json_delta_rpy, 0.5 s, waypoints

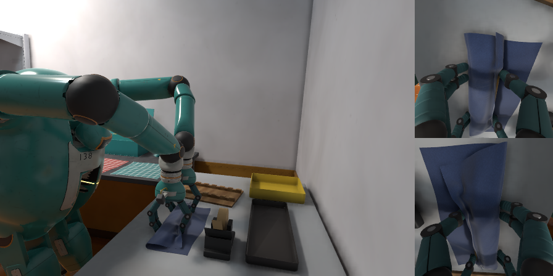R 429 -67 19, -1 1 -100, -100 3 1, 56, tips 0 -37 146, 12 36 146, -12 36 146. L 434 73 20, 1 -1 -100, 100 -2 1, 55, tips 0 37 145, 12 -35 146, -12 -35 146. Base. Camera 640 -789 420, -15 98 -17, 99 15 5

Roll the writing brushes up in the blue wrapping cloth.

{"right": {"position": {"x": 1.4, "y": 0.3, "z": 2.4}, "rotation": {"roll": 0.1, "pitch": 4.3, "yaw": 0.0}, "grip": 0.30, "thumb": {"thumb_x": 0.0, "thumb_y": 6.1, "thumb_z": -0.7}, "index": {"index_x": 0.0, "index_y": -4.0, "index_z": -0.2}, "middle": {"middle_x": 0.0, "middle_y": -3.6, "middle_z": -0.6}}, "left": {"position": {"x": 0.4, "y": 1.1, "z": 2.1}, "rotation": {"roll": 0.2, "pitch": 4.3, "yaw": 0.0}, "grip": 0.29, "thumb": {"thumb_x": 0.0, "thumb_y": -5.9, "thumb_z": -0.9}, "index": {"index_x": 0.0, "index_y": 4.1, "index_z": -0.6}, "middle": {"middle_x": 0.0, "middle_y": 4.6, "middle_z": 0.0}}, "base": {"forward": -0.1, "left": 0.0, "turn_left": 0.0}}
